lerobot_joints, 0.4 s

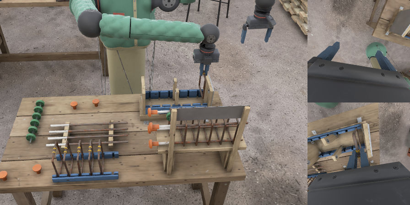R joints 106 -4 -96 83 -74 84 -91, 669 335 237, 0 1 -100, 5 100 1, 11. L joints 12 105 0 114 109 -95 24, 556 605 329, 0 0 -100, 0 -100 0, 110. Torso joints 611. Base. Camera 1837 -66 1154, -73 10 -68, 13 99 2
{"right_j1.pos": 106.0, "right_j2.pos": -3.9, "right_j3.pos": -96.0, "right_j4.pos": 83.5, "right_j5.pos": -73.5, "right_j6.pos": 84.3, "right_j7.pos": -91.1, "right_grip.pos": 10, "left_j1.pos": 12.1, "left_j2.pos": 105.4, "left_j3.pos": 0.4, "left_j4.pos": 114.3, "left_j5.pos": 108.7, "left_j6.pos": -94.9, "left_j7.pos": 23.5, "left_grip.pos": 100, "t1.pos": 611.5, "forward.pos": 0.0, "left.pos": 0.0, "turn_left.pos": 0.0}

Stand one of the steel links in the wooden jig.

{"right_j1.pos": 105.4, "right_j2.pos": -4.0, "right_j3.pos": -96.5, "right_j4.pos": 83.7, "right_j5.pos": -74.2, "right_j6.pos": 83.7, "right_j7.pos": -90.8, "right_grip.pos": 0, "left_j1.pos": 12.2, "left_j2.pos": 105.4, "left_j3.pos": 0.3, "left_j4.pos": 114.4, "left_j5.pos": 108.6, "left_j6.pos": -94.9, "left_j7.pos": 23.5, "left_grip.pos": 100, "t1.pos": 611.6, "forward.pos": 0.0, "left.pos": 0.2, "turn_left.pos": 0.0}
